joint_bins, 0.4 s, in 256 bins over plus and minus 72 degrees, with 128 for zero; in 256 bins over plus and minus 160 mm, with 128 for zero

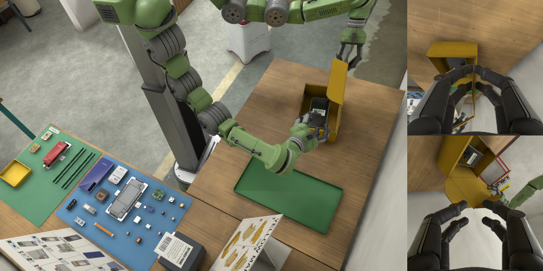R joints 27 18 32 58 122 -133 -79, 604 -205 229, 28 90 -35, -69 44 58, 26, tips 18 -21 146, 18 21 147, -18 21 147, -18 -21 147. L joints 8 36 36 35 82 -135 -126, 656 151 169, 2 -50 -87, 100 4 0, 0, tips 18 5 147, 18 -8 146, -18 -7 147, -18 7 146. Torso joints 758. Base. Camera 636 -896 1128, -35 48 -80, 91 37 -17

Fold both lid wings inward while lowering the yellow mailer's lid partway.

124 145 124 124 120 106 103 53 128 128 128 128 128 128 128 128 128 128 128 128 128 128 128 128 128 128 128 0 128 128 128 128 128 128 128 128 128 128 128 128 128 128 128 128
